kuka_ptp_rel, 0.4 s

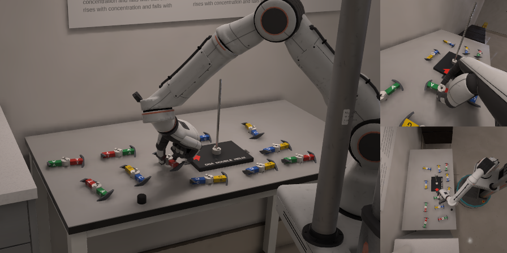R joints -59 39 99 -72 68 147, 518 424 43, 36 20 -91, 47 -88 -1, 10, tips 21 44 176, 22 89 178, 9 62 94, -14 58 83, -30 58 75. Torso joints 492. Camera -1015 623 794, 91 -16 -38, -16 -99 3

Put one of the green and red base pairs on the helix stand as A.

PTP_REL {A1 3.93, A2 -16.44, A3 12.90, A4 -2.58, A5 -9.64, A6 -8.60}
GRIP(0.0)
SET_thumb({thumb_x 0.9, thumb_y 3.7, thumb_z -0.9})
SET_index({index_x 0.6, index_y -3.0, index_z -0.8})
SET_middle({middle_x 0.1, middle_y 1.7, middle_z -2.5})
SET_ring({ring_x -0.3, ring_y 1.8, ring_z -1.7})
SET_little({little_x -0.9, little_y 1.5, little_z -2.0})
